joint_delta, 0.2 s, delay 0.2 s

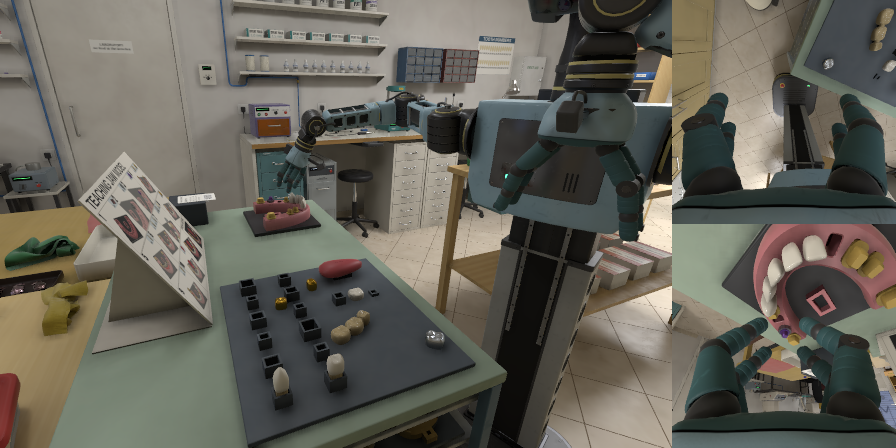R joints 80 132 -88 103 -100 62 127, 212 -715 114, 21 -38 -90, 88 48 0, 31, tips 19 -24 131, 19 24 131, -19 23 131, -19 -23 131. L joints 98 34 -66 106 -74 115 -13, 397 105 280, 0 0 -100, 0 -100 0, 112, tips 19 66 131, 19 -66 131, -19 -66 131, -19 66 131. Torso joints 710. Base. Camera 868 197 418, -64 -67 -37, -72 69 0

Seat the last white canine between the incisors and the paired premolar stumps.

R493470551661476530553501t500500500i500500500m500500500r500499500 L499500499502499499501500 T501 B500500500
